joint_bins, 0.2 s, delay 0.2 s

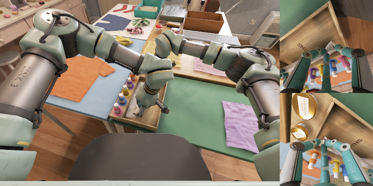R joints 84 23 -89 82 -121 90 50, 581 -62 70, 9 19 -98, -95 30 -3, 13, tips 0 -26 147, 10 0 145, -5 -5 146. L joints 100 2 -110 108 -116 97 -124, 393 -11 76, 6 21 -98, -96 30 0, 19, tips 0 34 147, 8 -4 146, -8 -4 146. Torso joints 327. Base. Head 0 52. Camera 102 -1 555, 62 0 -79, 0 -100 0

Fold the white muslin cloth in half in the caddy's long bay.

128 128 128 128 128 128 128 28 128 128 128 128 128 128 128 128 128 128 128 128 128 128 128 128 6 128 128 128 128 128 128 128 128 128 128 128 128 128 128 128
